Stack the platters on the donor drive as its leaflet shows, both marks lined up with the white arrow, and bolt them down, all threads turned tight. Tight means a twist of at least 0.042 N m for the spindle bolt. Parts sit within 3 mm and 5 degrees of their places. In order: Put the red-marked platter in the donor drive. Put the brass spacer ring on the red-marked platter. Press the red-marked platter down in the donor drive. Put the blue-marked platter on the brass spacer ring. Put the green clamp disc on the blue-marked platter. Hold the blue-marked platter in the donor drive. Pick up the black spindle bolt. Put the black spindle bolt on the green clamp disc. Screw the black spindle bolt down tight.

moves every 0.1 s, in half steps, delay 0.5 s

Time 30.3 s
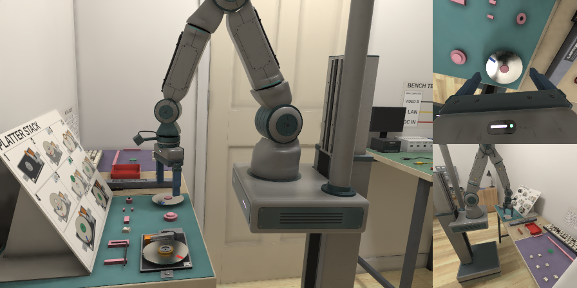C512 R468586487501600500449500586110e506448486

hold
hold
R501516502
R503532500500502500500
R502536499
R502530499
R500520500
R500514500
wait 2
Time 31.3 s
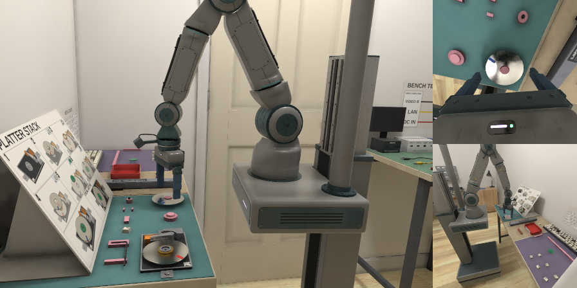C512 R469590487501600500449500586110e501450485

hold
R500500500500500500480
hold
hold
hold
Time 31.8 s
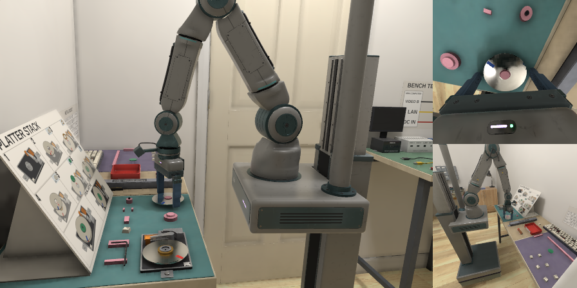C512 R469594487501600500449500586110e498452485

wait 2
R501490502
R500478500e524488492
R502462493500496500500
R502454479500490500500
R506454448500482500500
R509460416500472500500
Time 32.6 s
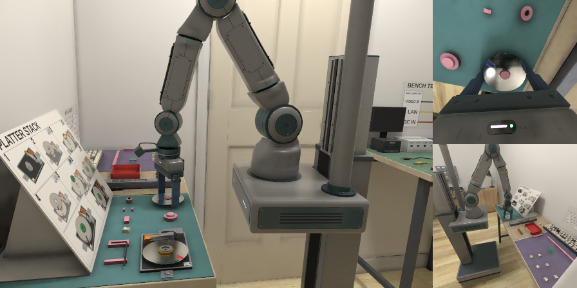C512 R469594487501600500449500586094e498452485

R513472388502462499500
R515486374500454500500
R517496367500450500500
R517500367499448498500
R517500367499448498500
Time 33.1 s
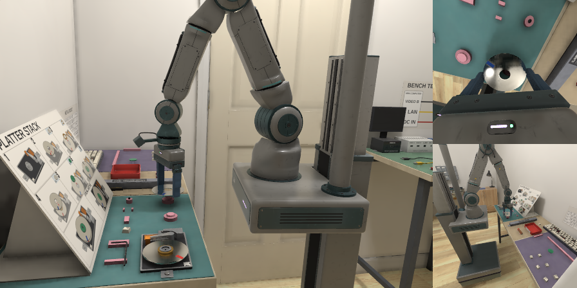C512 R470584480501600500442500581094e510446481

R515500368497450500500
R517504370498450501500
R515510378500450500500
R513518398500448500500
R509524426499450498500
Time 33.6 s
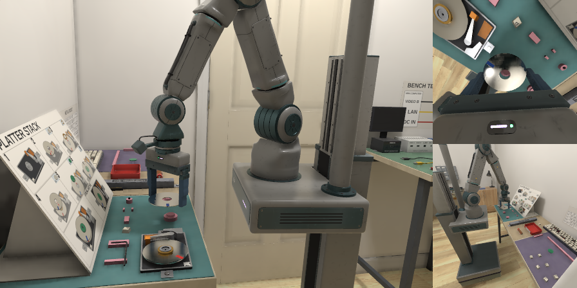C512 R473581447501600501413500550094e512448469

R505526454497456500500
R502524473497464500500
R502520489498476501500e492512486
R500514497500484500500e496508488
R500508500
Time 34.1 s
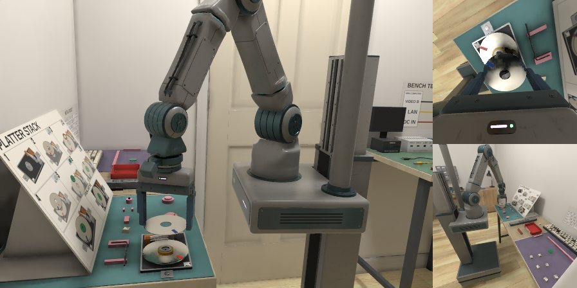C512 R476584417501600502400501507094e509455456

hold
hold
hold
hold
hold
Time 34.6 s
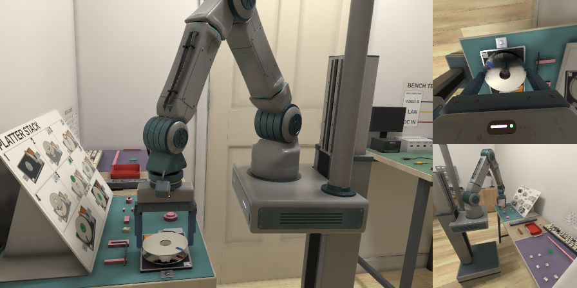C512 R476589412501600501402501482094e506459452

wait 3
R502502499
R502504499500498500500
R502506499
R502506499
R502506499
R500506500
R498506501
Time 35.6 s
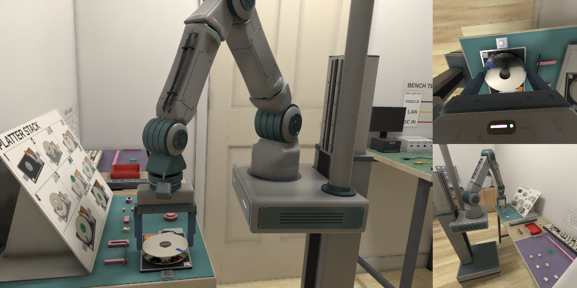C512 R476590412501600501402501481094e506459452

R501506502
R501504502
hold
R501502502500500500500
hold
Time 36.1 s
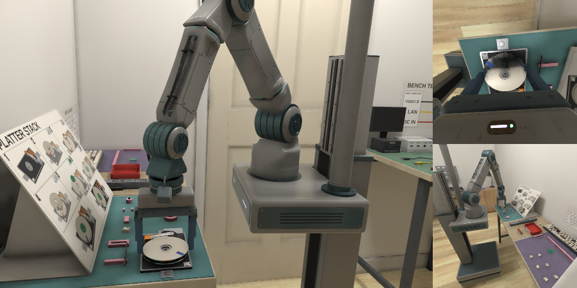C512 R477592412501600501402501481094e505460451

hold
R501500502500500500510
hold
R500498500
R499496498
R499488498
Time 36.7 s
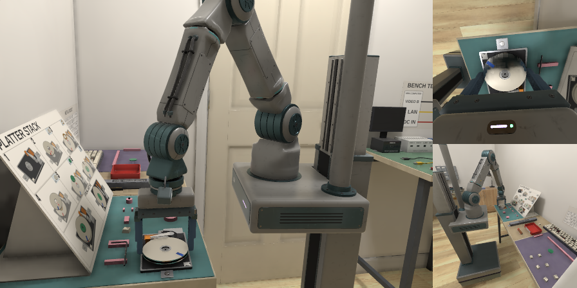C512 R477592412500600501402500481094e505460451

R501478502
R497462512500502500500
R491454527502506499460
R477456562500512500460
R468466600500518500463
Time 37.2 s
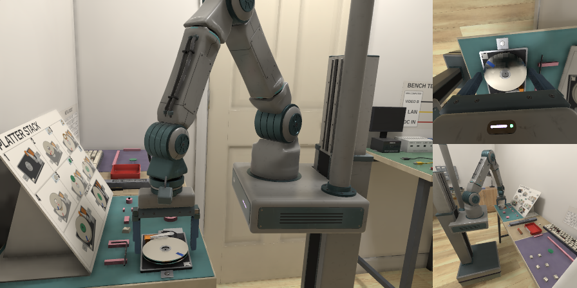C512 R477591412500600501402500481104e506459451

R458478627500524500500
R453490636500530500500
R452498639500538500500
R453500641502546499500
R453500641502550499500
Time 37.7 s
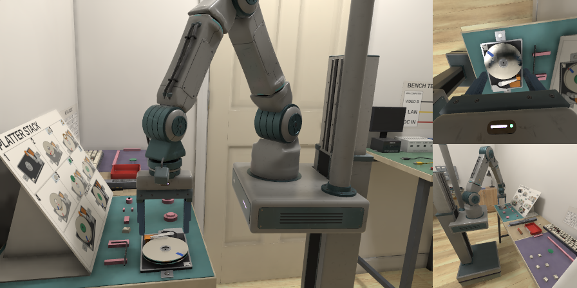C512 R474582420500600501401500487063e509452462

R452500639500554500500
R451500640500556500500
R453500641500556500500
R453500641502554499500e477508540
R453500641503554500500
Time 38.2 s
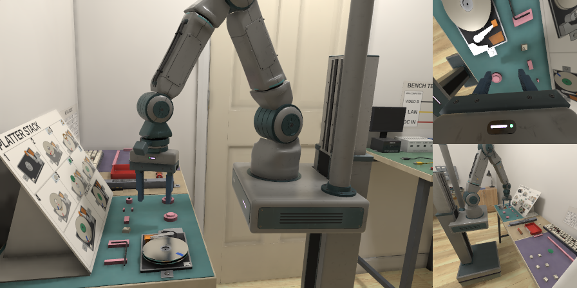C512 R463580456501600500402501519060e507448478

R452500639501556502500
R453500641501556502500
R453500641500556500500
R454500638500554500500
R452500639500554500500
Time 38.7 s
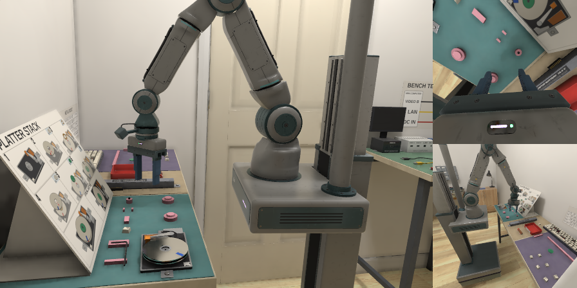C512 R451580491501600500423501563060e501450490

R453500641503556500500
R452500639503556500500
R454500638501554502500e451552547
R455502639500554500500
R453502641500556500500
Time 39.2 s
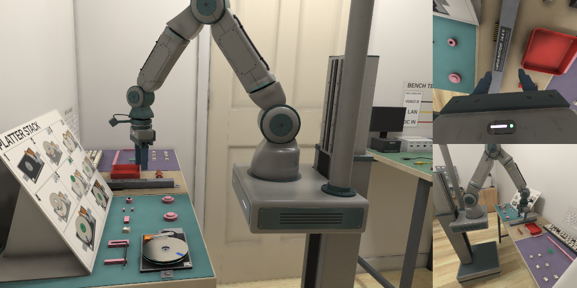C512 R440580527501600499462501593060e491457504

R452502639501554502500
R454506635501550502500
R462512616501542502500
R468520594501536502500
R477522562501530502500
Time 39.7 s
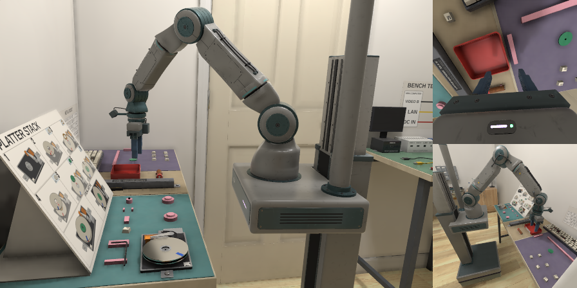C512 R428580563501600499511500599060e479471517

R486524538500522500500
R493522518501516502500
R498518507501510502500
hold
hold
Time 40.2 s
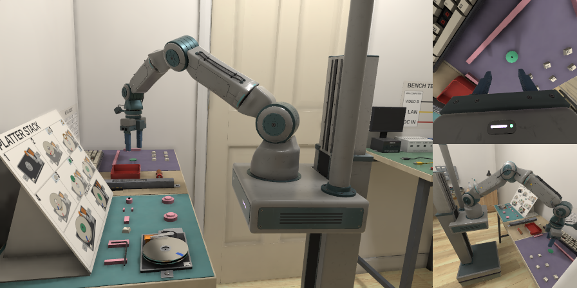C512 R419583593501600499549500587060e471490533

R500500500
hold
hold
hold
hold
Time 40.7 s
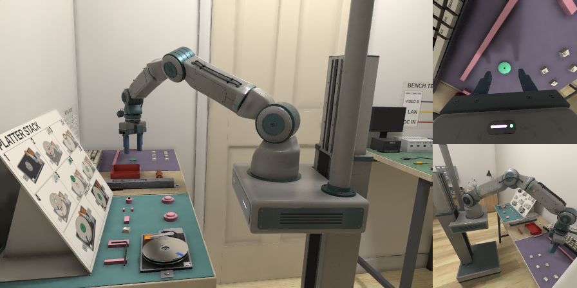C512 R417587597501600500558500582060e470494535

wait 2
R499516498500500500484
R499530498
R499538498
R500530500
R501522502
R501514502
R500506500
hold
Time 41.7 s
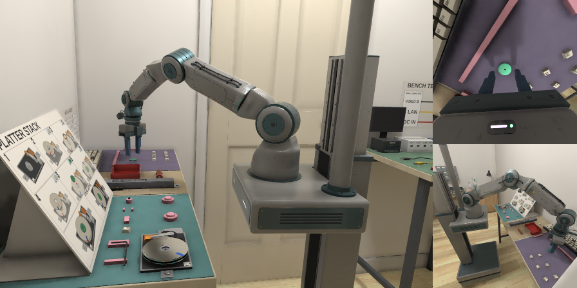C512 R417591596501600500557500582044e469497536

R500500500500500500483
hold
hold
hold
hold
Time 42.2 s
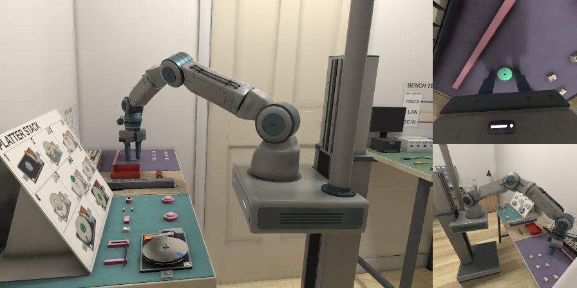C512 R417595596501600500557500582044e469498536

hold
R500490500
R499476498
R502458493
R507446482500496500500
R517442452500492500500
R524446419500488500500
R534462389500484500500e524412419
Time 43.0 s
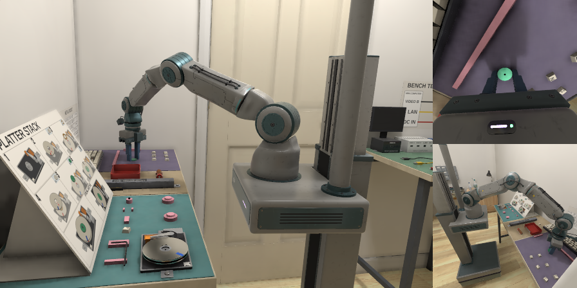C512 R417594597501600500557500582032e469497536

R540480374499480498500
R544492366499474498500
R543496365499468498500
R543498365500464500500
R543500365500462500500
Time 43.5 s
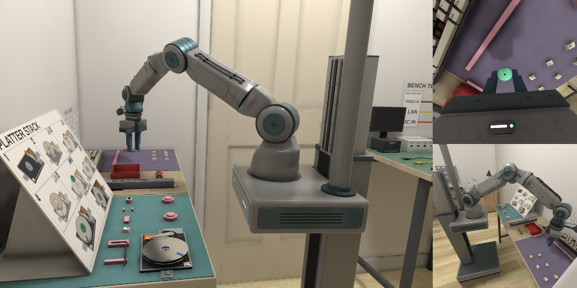C512 R421581585500600500552500585032e474480524

R543500365499460498500
R544500366500460497500
R544500366499460498500
R543500365500460500500
R543500365500460500500e541472444
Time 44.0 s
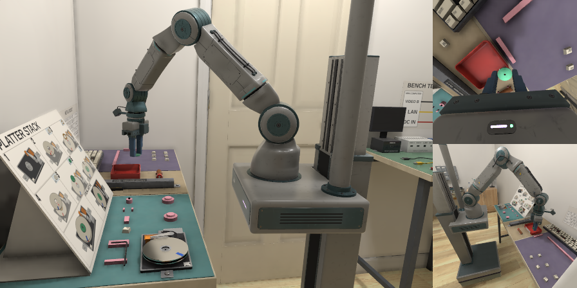C512 R431580550500600500528500596032e484462506

R543500365499460498500e538478444
R544500366499460498500
R544498366500460500500
R545498363500460500500
R543500365500460500500
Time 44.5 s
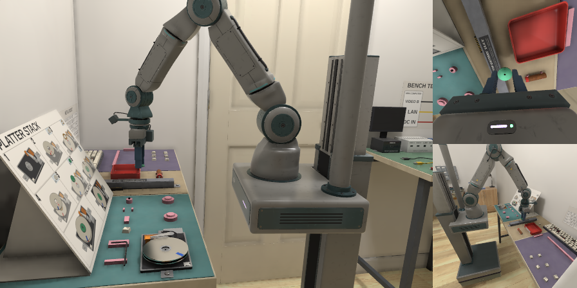C512 R442580516500600500492500600032e496453492

R543500365499460498500
R543500365499460498500
R543500365499460498500
R544500366500460500500
R544500366498460501500
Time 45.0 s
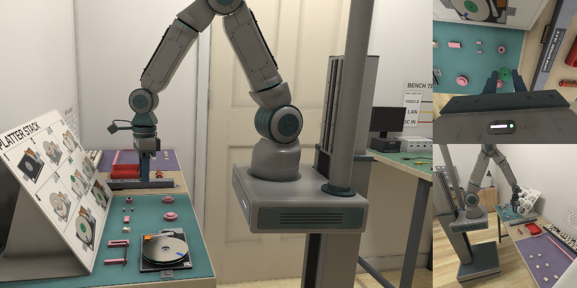C512 R453580481500600501457499590032e505449479

R545500363498460501500
R544502366499462498500
R542506370499466498500
R535514391499470498500
R530520414500474500500
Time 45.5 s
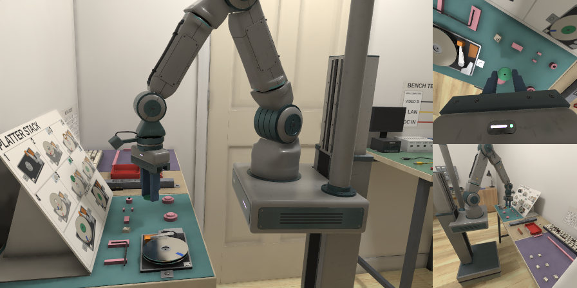C512 R463580446500600501428499570032e510450467

R518524444500480500500e500522460
R510524467498484501500
R505522486498490501500
R502516496500494500500
R502508499
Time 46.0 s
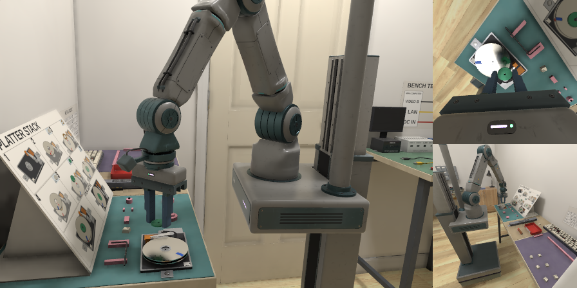C512 R473582415501600501410500545032e511455453

hold
hold
R498500501
hold
hold
